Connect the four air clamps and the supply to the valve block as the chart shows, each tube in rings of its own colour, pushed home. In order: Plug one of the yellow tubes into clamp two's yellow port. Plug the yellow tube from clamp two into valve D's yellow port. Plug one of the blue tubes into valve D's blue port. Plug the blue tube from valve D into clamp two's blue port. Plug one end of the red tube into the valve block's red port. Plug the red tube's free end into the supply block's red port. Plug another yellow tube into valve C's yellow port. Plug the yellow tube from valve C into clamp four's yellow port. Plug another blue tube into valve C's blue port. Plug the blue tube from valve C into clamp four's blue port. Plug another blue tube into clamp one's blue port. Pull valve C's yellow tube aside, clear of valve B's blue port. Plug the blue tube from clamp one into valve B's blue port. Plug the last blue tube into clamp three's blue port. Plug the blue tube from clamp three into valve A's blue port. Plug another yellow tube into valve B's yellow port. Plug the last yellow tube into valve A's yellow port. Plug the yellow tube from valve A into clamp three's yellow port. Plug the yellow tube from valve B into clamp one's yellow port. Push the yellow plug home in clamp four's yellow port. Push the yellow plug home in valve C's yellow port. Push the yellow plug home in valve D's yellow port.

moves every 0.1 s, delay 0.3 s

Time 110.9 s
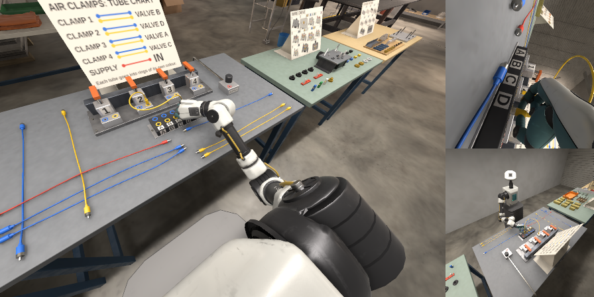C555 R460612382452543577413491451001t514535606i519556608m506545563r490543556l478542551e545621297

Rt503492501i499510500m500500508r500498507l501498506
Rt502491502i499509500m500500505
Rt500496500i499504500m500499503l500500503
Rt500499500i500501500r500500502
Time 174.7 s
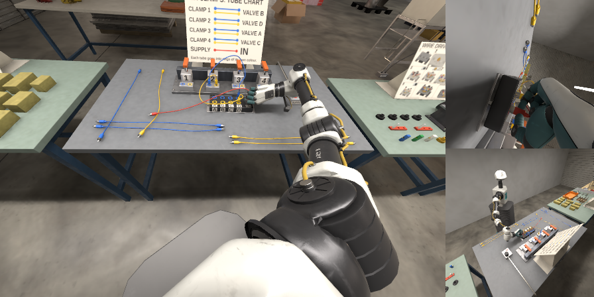C555 R534612411432540562433500426001t517535606i519557608m507545563r490543555l478542550e577580322

Rt500495501i500505499
Rt500492501i499509499m500499505r500498504l500498503
Rt500495500i499508499m500498507r500499503l501497504
Rt500498499i499504500m500498507r500498507l500498504
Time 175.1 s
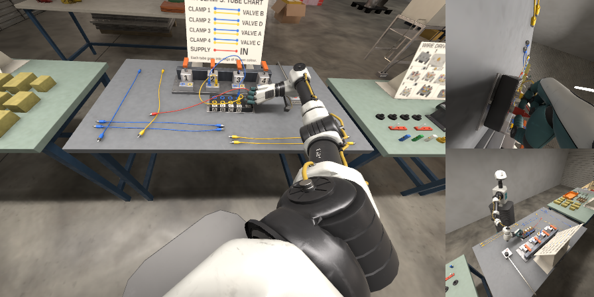C555 R534612411432540562433500426005t517532606i518560608m507545563r490543555l478542550e577580322

R500498497m500500506r500499503l501498504
R503496495m500500505r500497504l501499505
R506494492r500499503
R510491489r500499503
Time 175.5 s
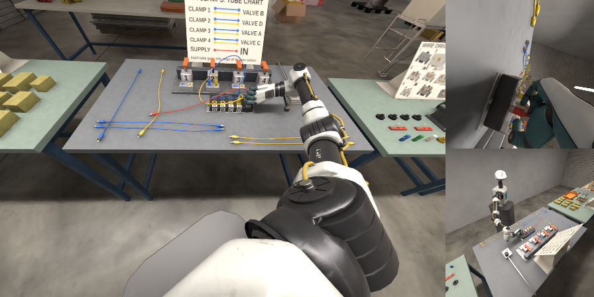C555 R534611411432540562433500426014t517527606i517567607m507543570r490541561l478540555e577579321

R510488486
R508481484497499499500r500501502
R502475481494496499500l500500501
R495472474489493498500
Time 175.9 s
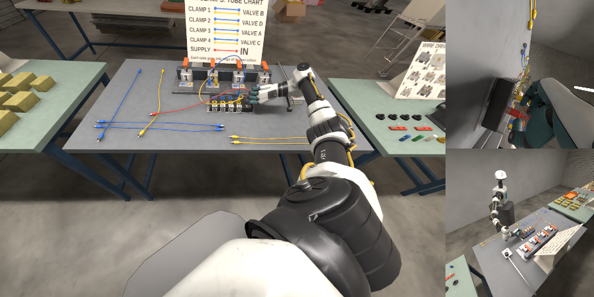C555 R537610408432540562432500426013t517527606i517567608m507543574r490539564l479539559e581578319

R488473467484490496500
R485477460479488493500
R484481457477488490500
R485486457476489487500
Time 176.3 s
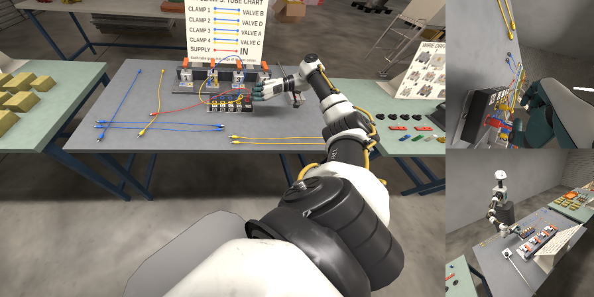C555 R537601399430548552437493422013t517527606i517567608m507543574r490540566l479539560e588571316

R485490458476490485500
R483496461476493483500
R480500464477495481500
R471506467479499481500
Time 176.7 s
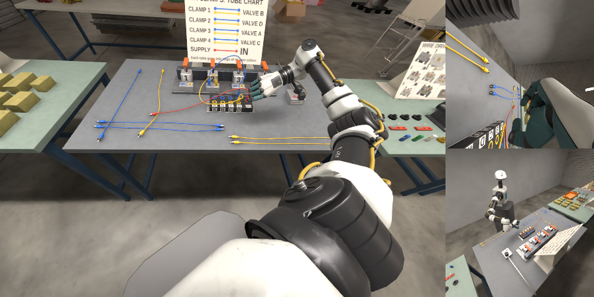C555 R531595381434572521447476418013t517527606i517567608m507543574r490540566l479539560e590567316

R462511470480503481500
R451516475481508482500
R442517480483512485500
R435516485485516488500
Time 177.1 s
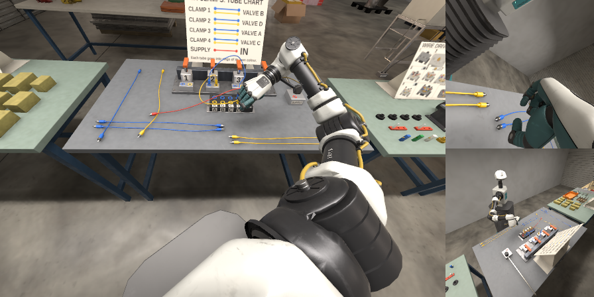C555 R522598366455589493443465426013t517527606i517567608m507543574r490540566l479539560e585573318

R435513490487520490500
R436510496488523492500
R441508502488525493500
R446507507489527494500
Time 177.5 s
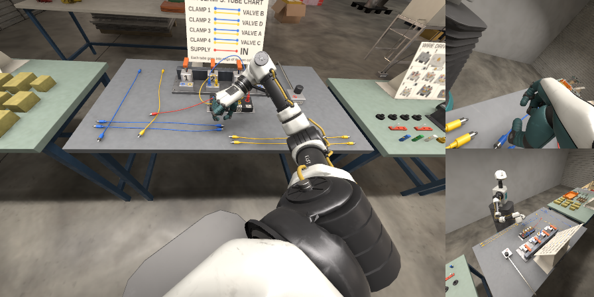C555 R498605358471593478424464447013t517527606i517567608m507543574r490540566l479539560e571590320

R452506511490528494500
R458504515490528495500
R463504518490528496500
R467504521490529496500
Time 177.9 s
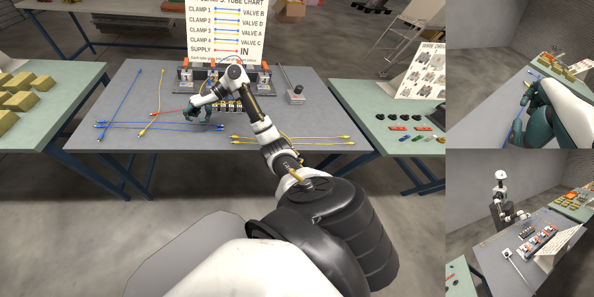C555 R475609359472592472407466484013t517527606i517567608m507543574r490540566l479539560e552603318

R470504522491528496500
R473504524491528496500
R476505524491528496500
R478505524491529496500
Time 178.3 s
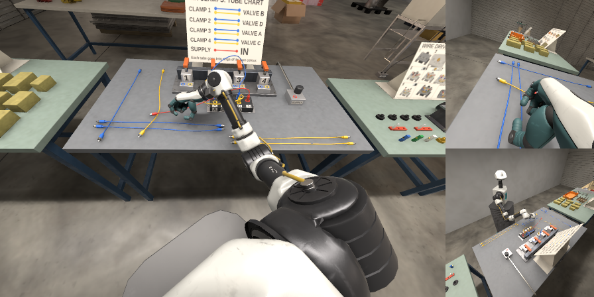C555 R459610367466589470407473527013t517527606i517567608m507543574r490540566l479539560e536608315

R479505523491528496500
R480505522492527496500
R482505519493525496500
R484504515494522496500
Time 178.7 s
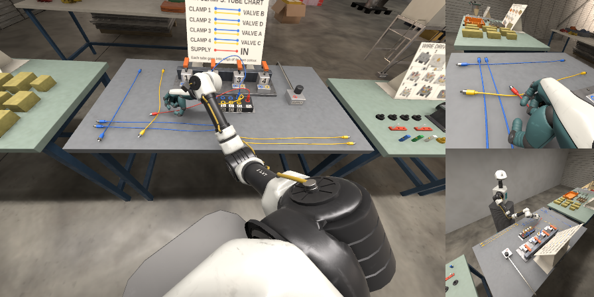C555 R448612377458587472425484564013t517527606i517567608m507543574r490540566l479539560e522610312

R486502512495519496500
R488502509496516497500
R490501507498513498500
R494501503499508498500
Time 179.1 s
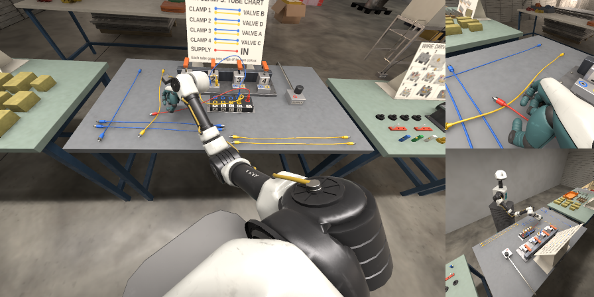C555 R440614385454586477449496586013t517527606i517567608m507543574r490540566l479539560e509608310

hold
hold
hold
hold
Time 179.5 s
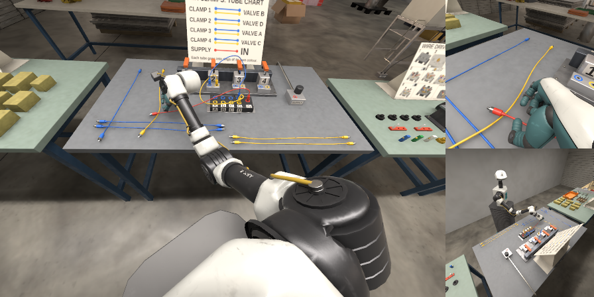C555 R437615388453586481463500593013t517527606i517567608m507543574r490540566l479539560e502605308

R500498499
R500499500
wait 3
R491501495501503500500
R482504491501506500500
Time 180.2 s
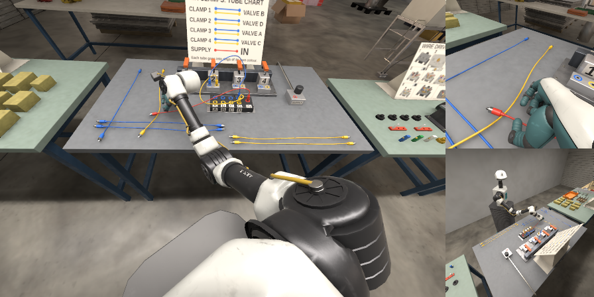C555 R437615388453586481463500593013t517527606i517567608m507543574r490540566l479539560e502605308

R475509488500508500500
R475511489500509500500
R482515491500507500500
R490516494t500505500i500495500
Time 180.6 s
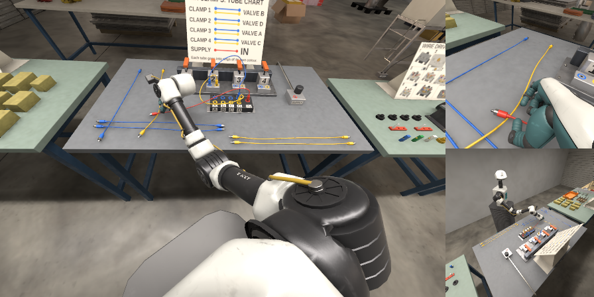C555 R432616386452586484468500595013t517527606i517567608m507543574r490540566l479539560e498606305

R496515497
R499510498i501495500
R500504499i501495500
R500502499t500497500i501495500
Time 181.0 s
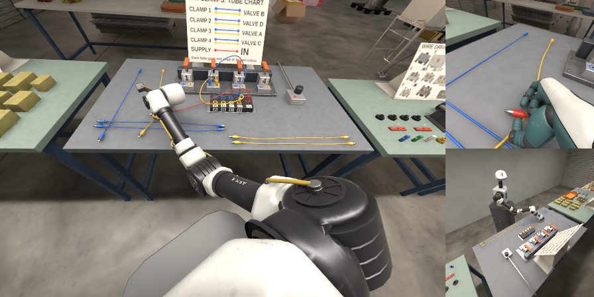C555 R426623384451586488476500597010t517529606i518565608m507543574r490540566l479539560e493607299

Ri500495500
Rt499498501i499500500
Rt500504500i501496498m500500499r500500499l500501499
Rt500512496i502491494m500500497r500500497l500500498
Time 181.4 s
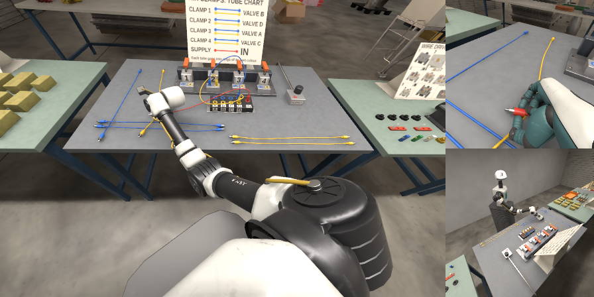C555 R425625384451586488476500597006t518530605i519559608m507543574r490540566l479539560e493607299

Rt501519492i503484490l501500497
Rt501519490i503483489m500500497r500500497l501500497
Rt501519491m500500497r500500497
Rt501519490m500500497r500500497l501500497
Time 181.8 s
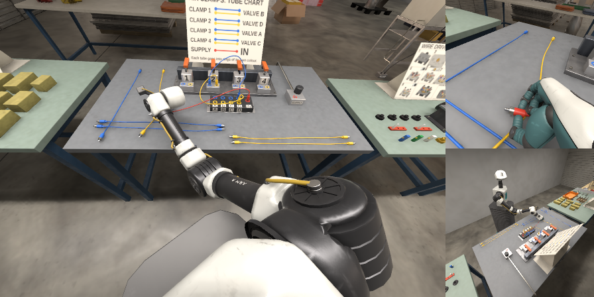C555 R425625384451586488476500597002t519533605i519556606m507543572r490540564l479539558e493607299

Ri503483490m500500497r500500497
Ri503482489m500500497r500500497l500500498
Rm500500497r500501497l500500498
hold
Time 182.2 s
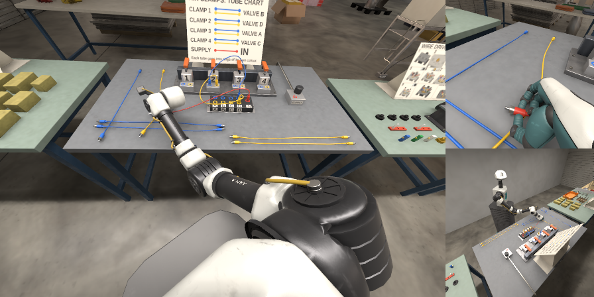C555 R425625384451586488476500597000t519534605i519556607m507543568r490540561l479539555e493607299

R502498500t502519489m500501497l500501498
R506491501r499501499
R512482504502499500500
R517471507505497499500
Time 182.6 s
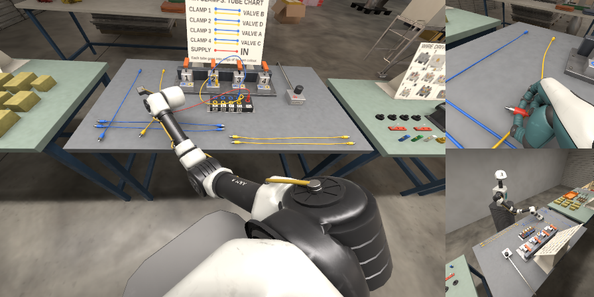C555 R425625384451586488476500597000t519534606i519556607m507543565r491541558l479539553e493607299

R521464511508493498500i504481488m500501499r500501499l500501499
R524457516513489496500
R526455520517485494500
R526455522521483493500
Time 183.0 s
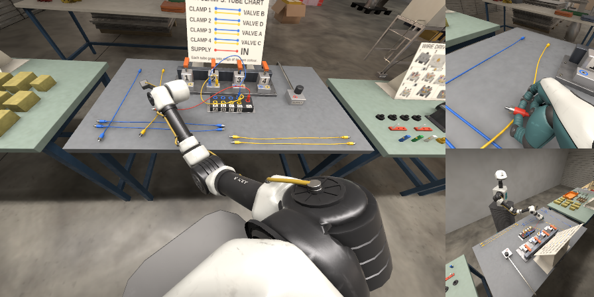C555 R431617387452587490473496596001t519534606i519556607m507544563r490542557l479540552e495607301

R527458523522483493500
R528459523523484493500
R531462523523484492500
R533468522522485492500
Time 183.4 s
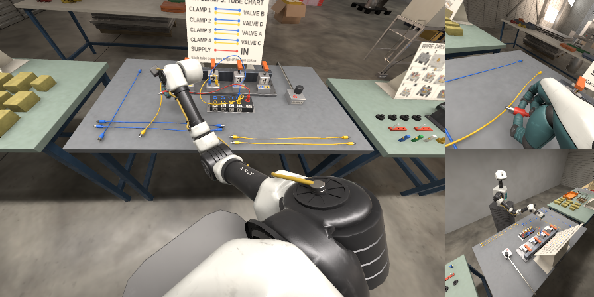C555 R442600396461592504452475584001t519534606i519556608m507545562r490542556l478541551e501603310

R536475521520486491500
R536482519518487492500
R535488516515488493500
R532495512513490493500
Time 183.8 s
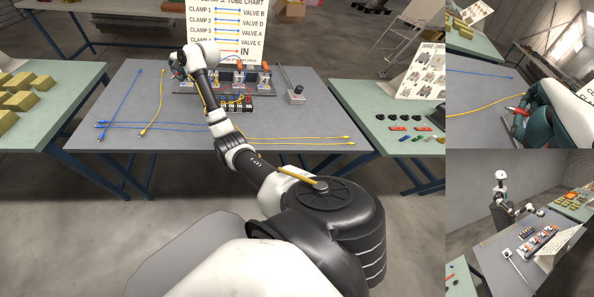C555 R455586407468591526432459561001t519534606i519556608m507545562r490542556l478541551e512598319

R525497508509493495500
R513498504
R503498500501499499500
hold
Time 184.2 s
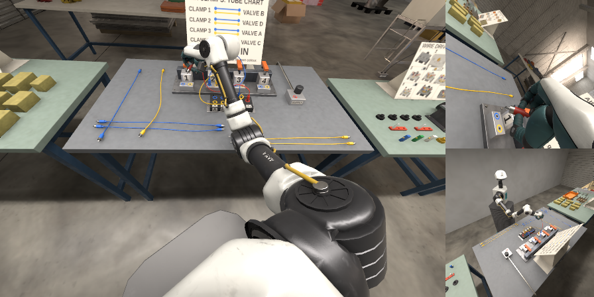C555 R469583414472587540419456540001t519534606i519556608m507545562r490542556l478541551e525595325

hold
hold
R501498499
B500500493
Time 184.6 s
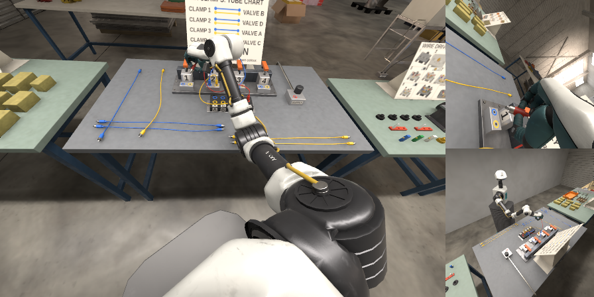C555 R471582415473587542418457537001t519534606i519556608m507545562r490542556l478541551e528595326

B501499477
B502499460
B503498446
B503498437
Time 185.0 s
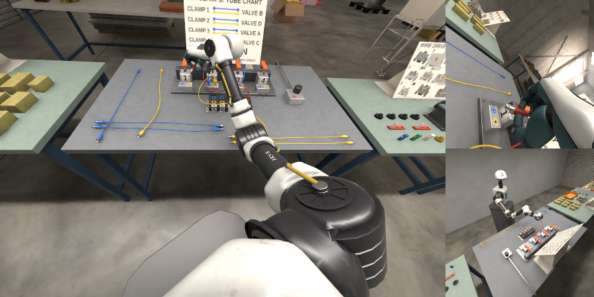C555 R471582415473587541418457537001t519534606i519556608m507545562r490542556l478541551e528594326

B503498434
B502499440
B502499451
B501499467
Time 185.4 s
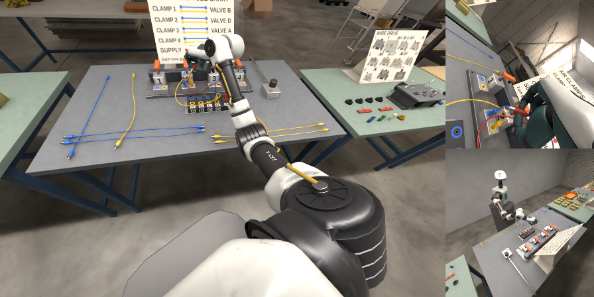C555 R472583415473587541418457537001t519534606i519556608m507545562r490542556l478541551e526594326

B501499485
hold
hold
hold
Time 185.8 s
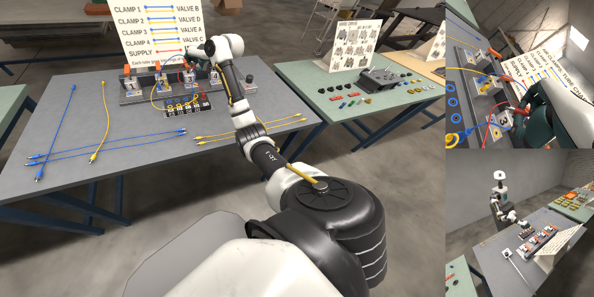C555 R471582415473587541418457537001t519534606i519556608m507545562r490542556l478541551e528594326

hold
hold
hold
R513499505504498497500
R528499511508495495500
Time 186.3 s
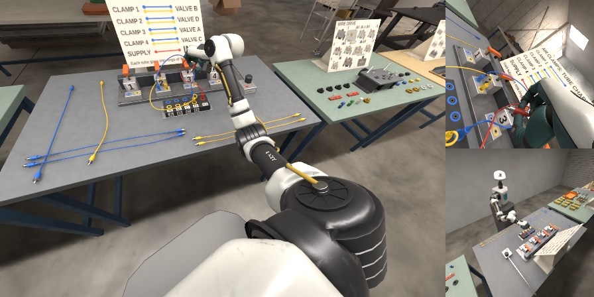C555 R471582415473587541418457537001t519534606i519556608m507545562r490542556l478541551e528594326

R542499516511493493500
R550500519513493491500
R557500521516493489500
R562500521517493487500
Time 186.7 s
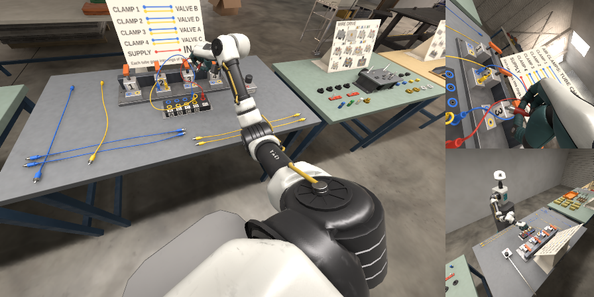C555 R479583419475585547414458530001t519534606i519556608m507545562r490542556l478541551e533593327

R563507518518492486500
R560516516518492485500
R551531511518491485500
R541538507517490486500
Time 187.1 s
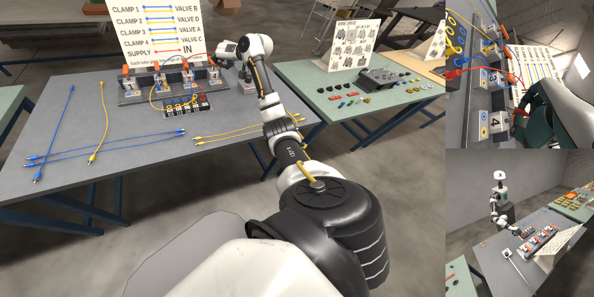C555 R503584429483576563406469513001t519534606i519556608m507545562r490542556l478541551e550588328

R535533507518492488500
R532518510519495491500
R529509511518499493500
R524505510514501495500
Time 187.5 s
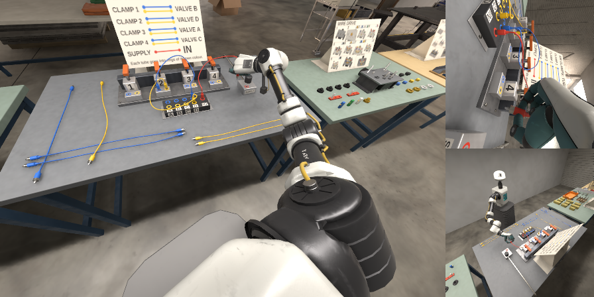C555 R523597435488561578401488494001t519534606i519556608m507545562r490542556l478541551e566586324

R516508506510501497500
R509510503506501498500
R504507500
R501501498501500499500
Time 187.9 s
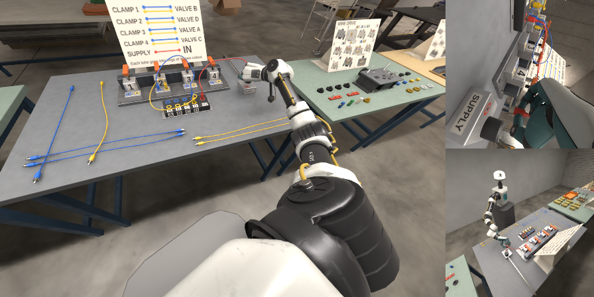C555 R535601440491542590400498491001t519534606i519556608m507545562r490542556l478541551e572585321

hold
hold
hold
hold
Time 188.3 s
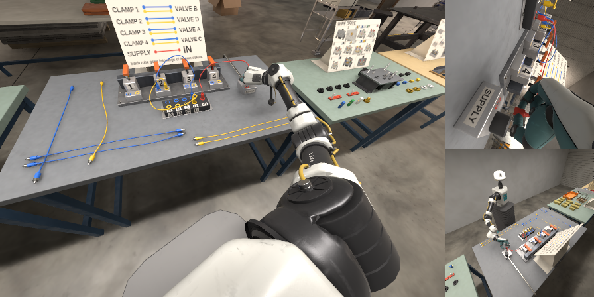C555 R537604441492539592400500492001t519534606i519556608m507545562r490542556l478541551e573586320

R499497498
R498497498
hold
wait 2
R501499497501498503500
